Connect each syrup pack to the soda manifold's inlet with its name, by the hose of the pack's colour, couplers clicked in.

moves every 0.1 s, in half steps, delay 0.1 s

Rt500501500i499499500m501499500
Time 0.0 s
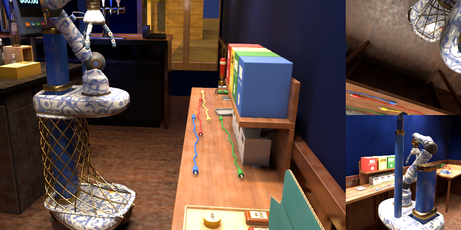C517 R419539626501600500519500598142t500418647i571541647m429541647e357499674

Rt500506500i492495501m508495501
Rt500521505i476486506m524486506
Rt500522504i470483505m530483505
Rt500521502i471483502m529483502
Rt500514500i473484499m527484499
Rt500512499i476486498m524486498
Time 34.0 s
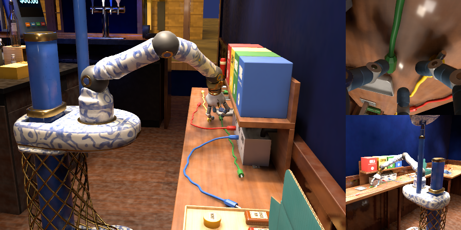C517 R557620639515586549406497533040t500469647i522513646m477513647e497531555

Ri493496501m510494500
Rm510494498
hold
hold
hold
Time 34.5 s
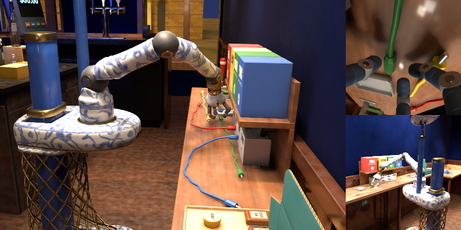C517 R557620640515586549406497533029t500460647i514508648m490506647e497531555

hold
hold
R507504504501502499500t500505500i494496499m504498500
R512512508
R509518508t500505500i494497499
R503520506t500505500i495497499
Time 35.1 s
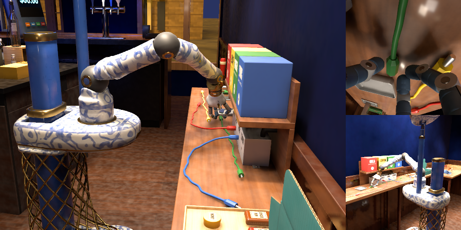C517 R558622641516586549406498534019t500465646i510505647m495503647e498532556

R500516503t500505500i495497499
R501510501t500505500i495497499
R501504501t500505498i491496495m509495495
Rt500513495i483490488m519490487
Rt500520492i475486479m527485478
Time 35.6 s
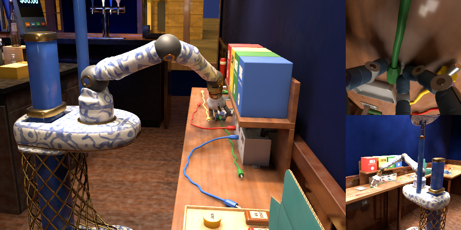C517 R559625641516586549406498534013t500470646i507503647m495502647e499534557

Rt500519492i474487479m527485477
Rt500519492m527485477
Ri474488480
Rt500515494i477490483m525487481
Rt500516494i475489481m526486479
R500498500t500512496i480491486m522489484
R497486500t500514495i477490484m524488482
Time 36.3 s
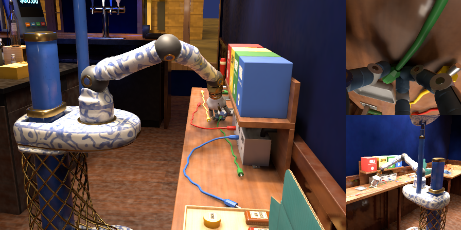C517 R559625641516586549406498534009t500473645i506500646m496501646e499534557

R493472493t500513495i479491485m522488483
R485466469497502492500t500511496i481492487m521490485
R480470442491502483500
R477480414488506480500
R476488400488514483500t500512496i480492487
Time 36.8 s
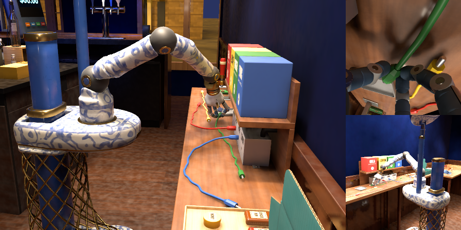C517 R557620637520586548406502535009t500473645i506500646m496501647e493526554

R481494399493526490500
R485496411497538500500t500513495i479491486m522489484
R492500442500546503500t500515494i477490483m524487481
R497500472502548504500t500517493i474489481m527486479
R499500499502548504500t500518492i473488479m528485477
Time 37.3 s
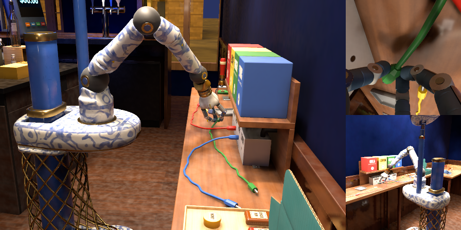C517 R553618612538586534419512558009t500473645i506500646m496501647e480509555

R502500507502550504500
R503498511503550503500t500518492
R505498513503550503500
R506500511504550501500
R507500510504550501500
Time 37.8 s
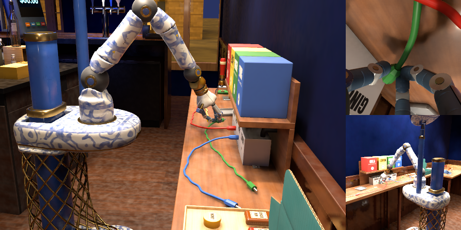C517 R553618613546587519451507587008t500473645i506500646m497501647e476501581

R507502510504550501500
R507504510506550503500
R506504508504544501500
R507502507503536500500t500516494i476490482m525487480
R504500504503526500500t500512496i480492487m521489485
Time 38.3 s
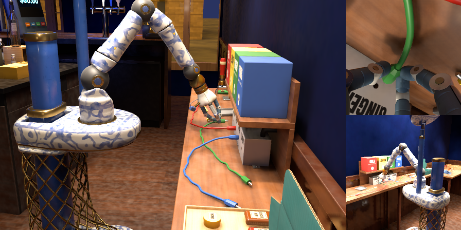C517 R555619615549587503492501600008t500473645i506500646m497501647e473502603

R503500503501518501500
R501502501500508500500
hold
hold
R499498499
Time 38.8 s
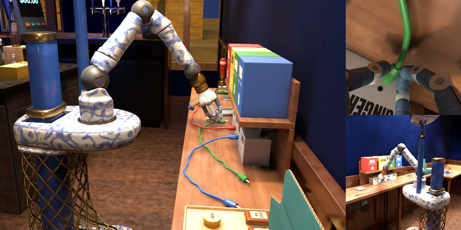C517 R556619615549587497506500600009t500473646i507500646m497501647e472503609

R500498500500502500500
R507494501500506506500e504502498
R514490500500508511500
R520490500500508511500
R521490501502506510500
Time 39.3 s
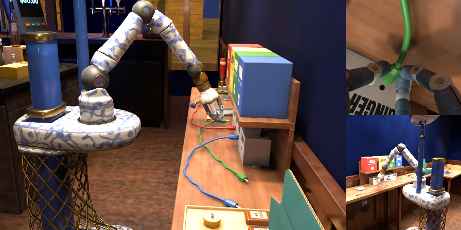C517 R557618615545589495510500600009t500473646i507500646m497501647e473504608

R517494502
R514498500
R510500498i479492486
R510500498
R508498500
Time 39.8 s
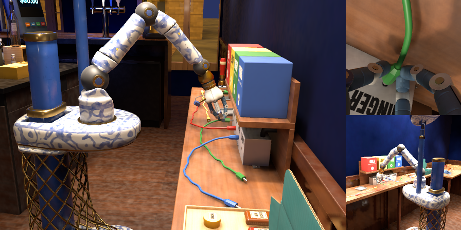C517 R561617615542591495512500599009t500473646i507500646m497501647e476505606

R508498500500502500500
R507500498
R508500497
Rt500515494i476491484m523487482
Rt500517493i474489481m525486479
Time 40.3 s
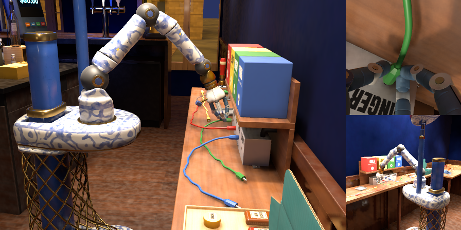C517 R563617615541591495513500599009t500473646i507500646m497501647e478506606

Rt500519492i471488479m527485477
hold
R506500500t500523489i468486473m531483471
R510500501t500529484i462483463m537479461
R516500501500498497500t500530484i461482461m537479459
R517500500
R517498500
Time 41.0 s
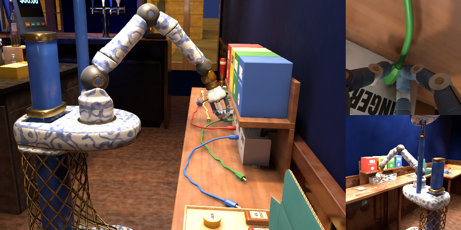C517 R564617615542591495512500599007t500475645i508500646m498501647e478507605

R520500500
R521500498
R523500499
R521500498
R521500498
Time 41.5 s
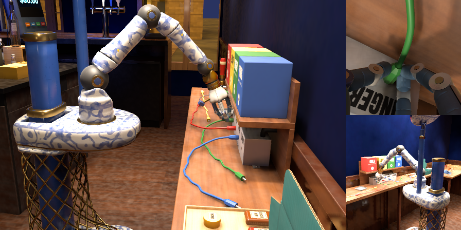C517 R566617615542591495512500599007t500475645i508499646m499501646e480508605

hold
hold
R511502500
R503502500
R499502499
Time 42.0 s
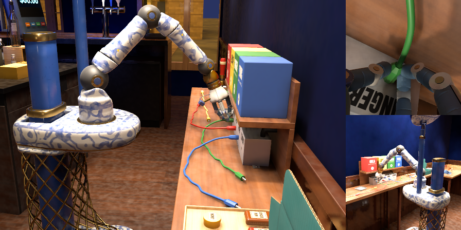C517 R566617615542591495513500599007t500475645i509499647m500501646e480508605

R496502499m536479459
R496502499
hold
hold
R497502500t500515494i477489484m522487483
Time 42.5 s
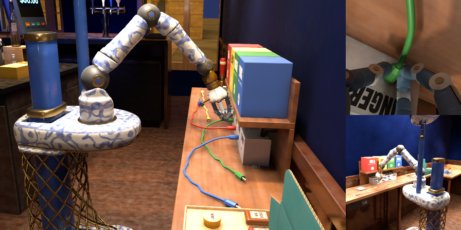C517 R566617615543590495512500599007t500475645i508500647m499501647e479507605

Rt500499500i499500500m501500500
Ri501500500m499500500
Rt500499499i501500499m499501499
Rt500499500i501500499m499501499
Rt500498500i501501499m498501499
Rt500490501i509508500m489506499
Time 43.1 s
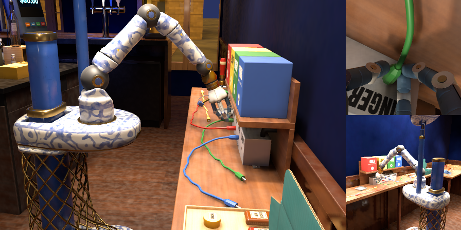C517 R565617615543590495512500599013t500472645i511501647m496503647e479507605

Rt500485501i514512500m481510498
Rt500490501i513511500m480511499
Rt500498501i508507500m487507501
R501498501t500503501m490505502
R504498504t500504500i501502500m489504503
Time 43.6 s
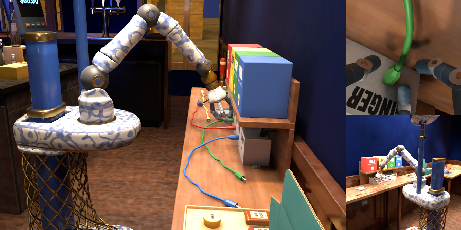C517 R565617615543590495512500599043t500460646i524513647m483511644e479507605

R499494504t500504500m488505503
R487488505500502500500t500504500m487505503
R470476505500506500500t500505500m487505503
R454460508500510500500t500505500m491503502
R451458517500522500500t500505500m501500500
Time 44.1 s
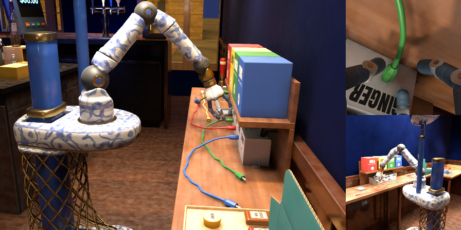C517 R562615616543590494513500599047t500466646i525514647m472516647e475505606

R464468529503540500500t500504500m505498499
R480482541503554500500m506498499
R491492547501560499500m504498499
R495496548501560499500e490540577
R497498547503560497500e495544569
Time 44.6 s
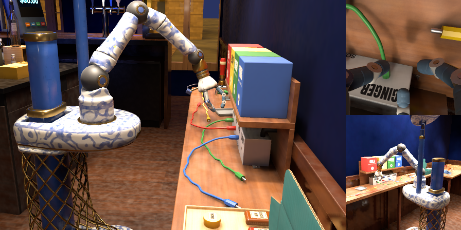C517 R553608625538590479552498585041t500472646i525514647m475515647e466504618

R497498547501560496500
R498498545501560496500
R498500545501558496500
R498500545503558497500
R497504544503560497500
